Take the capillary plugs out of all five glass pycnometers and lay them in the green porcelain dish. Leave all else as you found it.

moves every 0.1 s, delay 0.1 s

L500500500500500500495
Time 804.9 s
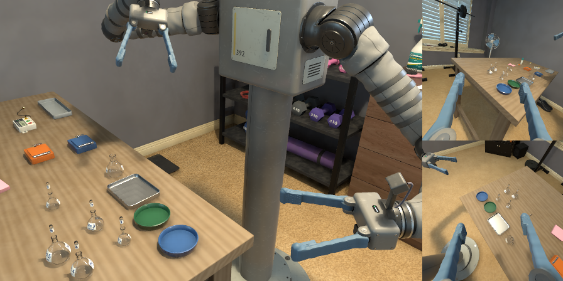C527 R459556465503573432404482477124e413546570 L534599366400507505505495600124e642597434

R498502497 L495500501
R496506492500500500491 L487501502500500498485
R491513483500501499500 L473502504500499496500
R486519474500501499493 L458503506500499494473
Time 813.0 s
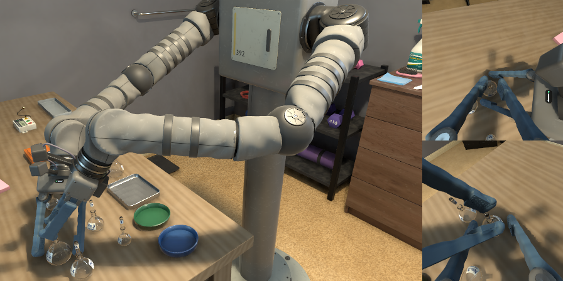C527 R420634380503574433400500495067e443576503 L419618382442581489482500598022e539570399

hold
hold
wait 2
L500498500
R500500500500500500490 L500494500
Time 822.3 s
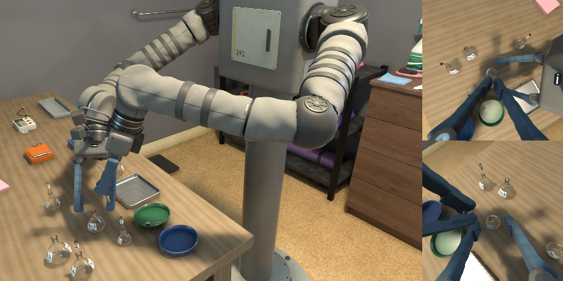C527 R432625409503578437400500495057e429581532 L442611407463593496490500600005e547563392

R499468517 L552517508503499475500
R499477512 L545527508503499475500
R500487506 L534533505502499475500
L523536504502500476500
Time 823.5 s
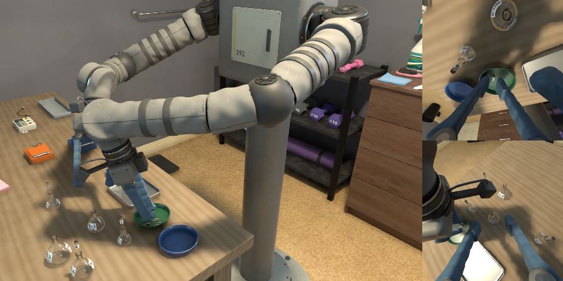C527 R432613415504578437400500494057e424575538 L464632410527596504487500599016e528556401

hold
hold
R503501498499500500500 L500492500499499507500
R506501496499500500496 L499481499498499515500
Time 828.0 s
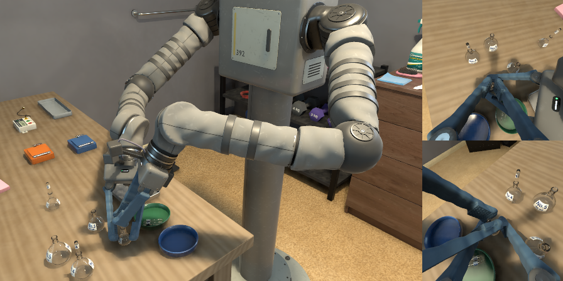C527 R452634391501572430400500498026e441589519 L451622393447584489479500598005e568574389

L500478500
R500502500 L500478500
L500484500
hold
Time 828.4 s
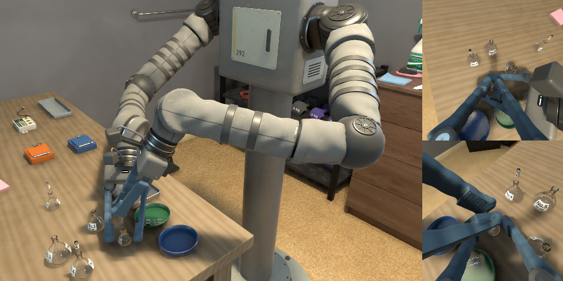C527 R452634391501572430400500498047e441589519 L451614393447584489479500598005e567570387

hold
L500500500
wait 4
R498493505 L503494500501501495500
R496486511 L507487501502501489500
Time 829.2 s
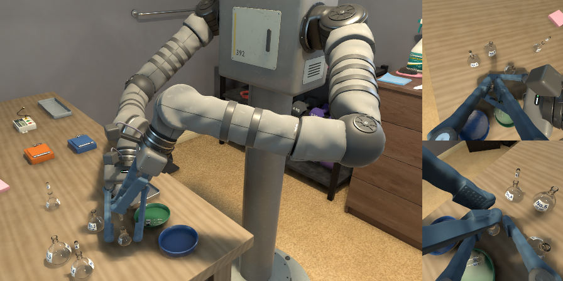C527 R452634391501572430400500498047e441589520 L451613393448585489479500598005e567569387

R494476519e487495516 L513480508502501484500
R492469525 L519479517503502481500
R491464533 L523485527503502480500
R489463540 L525495532504502479500
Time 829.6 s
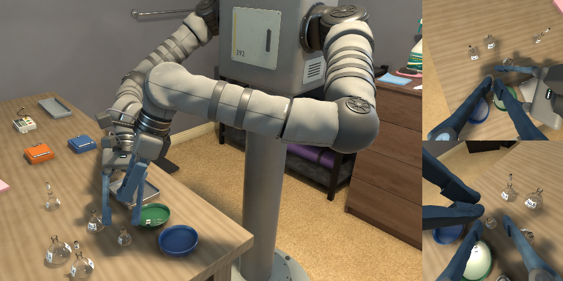C527 R450624399501572430400500498047e435586527 L457607398465593493481501598005e560558385

R487466546 L523510534504502479500
R486471549 L520522530504502479500e472494509
R486478548 L514532524503502479500e469501513
R487485546 L509538517503502479500
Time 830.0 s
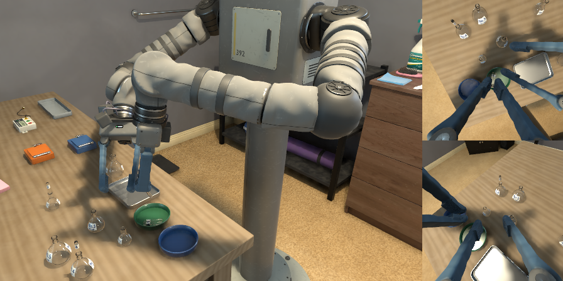C527 R445613416501571430400500499047e427582542 L464613408489599498484500599005e551555387

R490492539 L504539512503501480500
R492496532 L500537508503501481500
R496499522 L498532506503502482500
R498501514 L498526504502502483500
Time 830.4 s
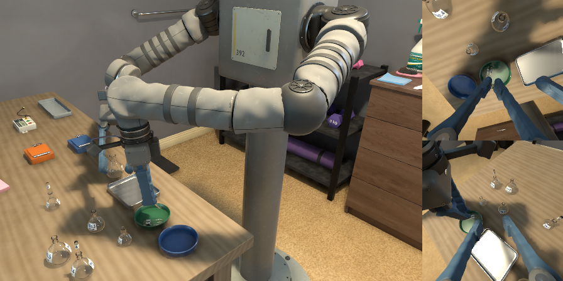C527 R442611428501572430400500498047e424580553 L464626412513599502486500599005e538556395

R501502506 L497520504502502485500
R503502501 L498515503501501489510
L498509502501501493500
hold
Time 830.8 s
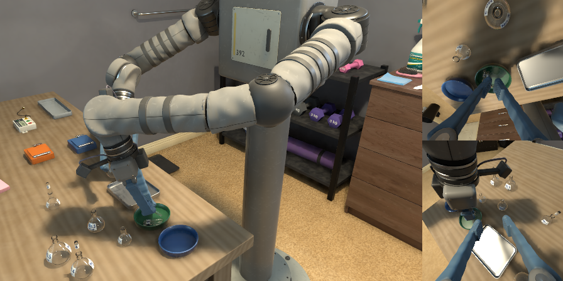C527 R442612429501572430400500498047e424580555 L464632413528596504487500599005e527556402

hold
hold
hold
hold
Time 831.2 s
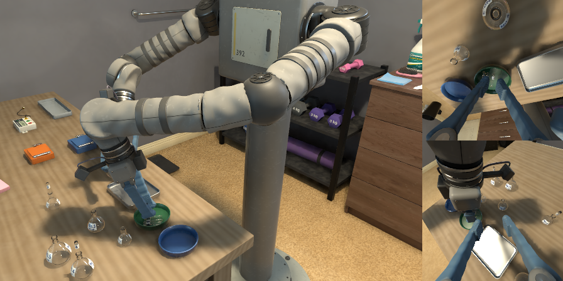C527 R443612429501572430400500498047e424580554 L463632413529596504488500599016e526555403

hold
R495501501500501500500 L500490500500500503500
R490501502 L498479500500501507500
R481502504501502500500 L490463499500502511500
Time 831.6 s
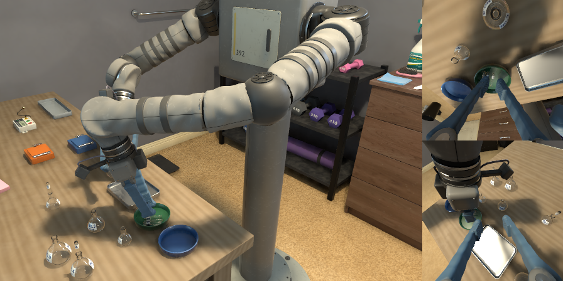C527 R441612429501572430400500499047e424580555 L463629413526597504488499599016e528554401

R473502506501503500503 L480453500499503514503
R464502507502504500500 L463454504500504517500e502486495
R459503508502505500500 L449462507500504519505e492493505
R455504508503505500500 L438477509500505521500e485503513
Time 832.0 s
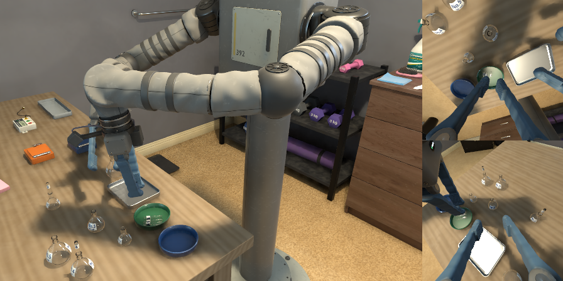C527 R430612431498573432400500503050e423578558 L452614414507600502493498600021e530549398

R454504509503505500500 L432487510500505522503e482509517
R454503508502506500500 L430493511499505523500e482514520
R455503507502506500500 L429495512499505523500
R459503507502506500500 L429495512499505523500
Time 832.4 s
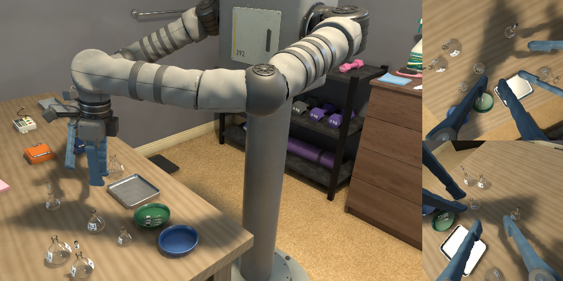C527 R414614434494575434400500510050e421575560 L428610418482598502499498600024e523552405

R464503506503505500500 L431496512499504522500
R471502503502505500500 L438498513499504521500
R476501500502504500500 L448501514500504519503
R483501496501503500500 L461504513500503516500
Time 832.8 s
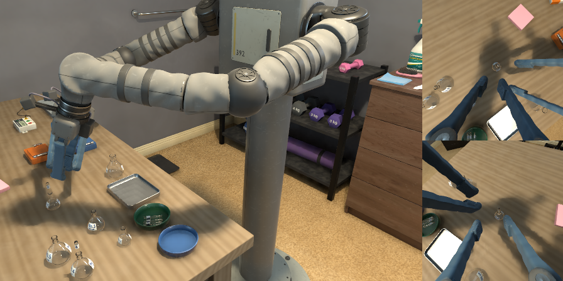C527 R403615435491577437401501515050e420573559 L407609422459591503505499600024e516556414

R488501495501502500500 L472505511500502513500
R493501496 L484504508499501509500
hold
hold
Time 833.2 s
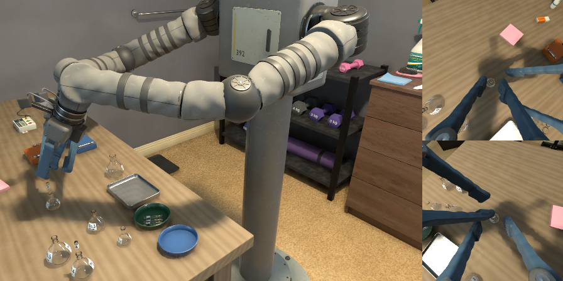C527 R400615434490578438401501517050e420573556 L399610425449586504507500600027e516561416

hold
hold
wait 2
R499508496 L499505500
R499516491 L498510500
